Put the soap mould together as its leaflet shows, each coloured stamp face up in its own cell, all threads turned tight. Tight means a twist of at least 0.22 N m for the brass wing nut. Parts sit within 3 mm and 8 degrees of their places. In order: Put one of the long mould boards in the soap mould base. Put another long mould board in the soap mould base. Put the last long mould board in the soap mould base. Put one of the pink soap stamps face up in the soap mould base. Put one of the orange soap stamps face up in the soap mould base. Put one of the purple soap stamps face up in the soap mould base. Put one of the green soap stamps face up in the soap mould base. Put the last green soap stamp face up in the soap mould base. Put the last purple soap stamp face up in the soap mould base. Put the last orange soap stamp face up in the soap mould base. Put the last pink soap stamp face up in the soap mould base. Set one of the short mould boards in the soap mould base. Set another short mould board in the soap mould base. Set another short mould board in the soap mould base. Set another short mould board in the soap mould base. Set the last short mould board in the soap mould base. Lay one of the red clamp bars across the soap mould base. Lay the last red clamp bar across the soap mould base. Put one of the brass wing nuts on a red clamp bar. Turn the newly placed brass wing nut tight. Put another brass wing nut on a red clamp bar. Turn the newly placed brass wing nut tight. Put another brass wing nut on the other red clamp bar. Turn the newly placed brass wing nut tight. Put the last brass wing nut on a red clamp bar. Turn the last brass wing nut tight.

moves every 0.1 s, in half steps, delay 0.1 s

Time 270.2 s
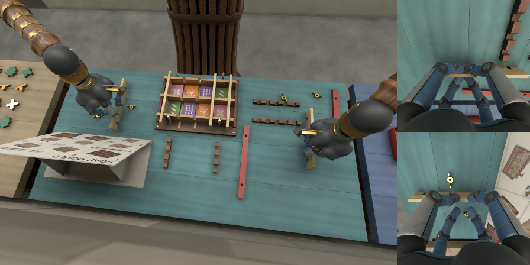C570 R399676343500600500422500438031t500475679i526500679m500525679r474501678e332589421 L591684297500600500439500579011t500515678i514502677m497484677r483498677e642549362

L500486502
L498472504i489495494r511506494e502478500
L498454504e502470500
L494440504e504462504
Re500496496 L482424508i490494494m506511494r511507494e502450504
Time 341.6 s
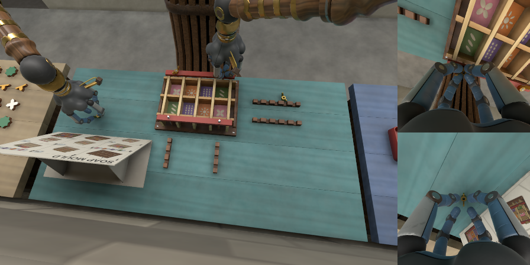C570 R375684343500600500471500404032t500474679i526500679m500526679r474500679e330561421 L513669374500600499447500415012t500515678i516499678m500484679r484500678e577538320

Lt500501500i501500500m500499500r499500500
Lt500502500i502500500m500498500r498500500
Lt500502500i502500500m500498500r497500500
Lt500506500i506500500m500494500r494500500
Lt500513500i511501500m500489500r489500500
Lt500517499i516501500m500484500r485499500
Lt500516500i517501500m500483500r482499500
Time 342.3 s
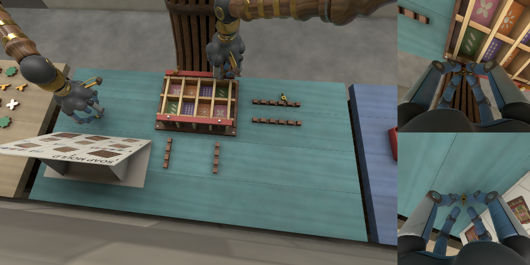C570 R375684343500600500471500404032t500474679i526500679m500526679r474500679e330561421 L513669374500600500448500415026t500524679i523499678m500478679r478501678e577538320

hold
hold
hold
hold
L502500504500498500500
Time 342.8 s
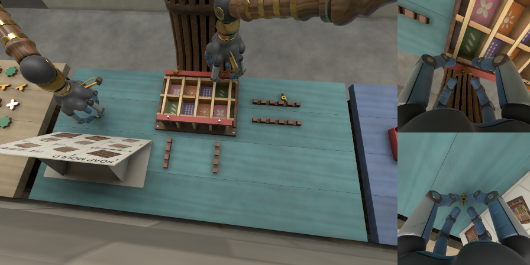C570 R375684343500600500471500404032t500474679i526500679m500526679r474500679e330561421 L513669374500600500448499415059t500540679i540500679m500461679r460500678e577538320

L496494522500484500500
L491490544500470500500
L489494558500466500500
L491498562500464500500
L509500556500464500500
